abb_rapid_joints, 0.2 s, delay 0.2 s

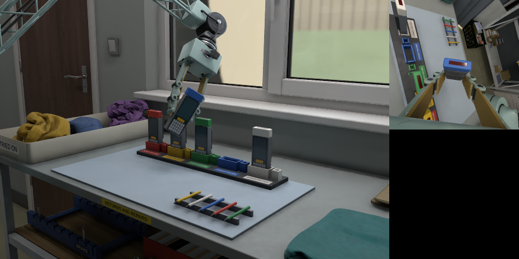R joints 33 41 85 -27 84 86, 549 -527 206, -61 -14 -78, -76 37 53, 57. Torso joints 19. Base. Camera -414 -1410 439, 74 64 -22, 65 -76 0
MoveAbsJ [33.5,41.0,84.6,-27.1,84.0,85.8], vmax, fine, tool0;
g_MoveTo 56.8;
Set_torso [19.0];
Set_base [0.0,0.0,0.0];

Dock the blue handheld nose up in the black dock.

MoveAbsJ [37.4,47.7,66.5,-22.2,90.0,117.2], vmax, fine, tool0;
g_MoveTo 44.1;
Set_base [0.0,0.2,0.0];
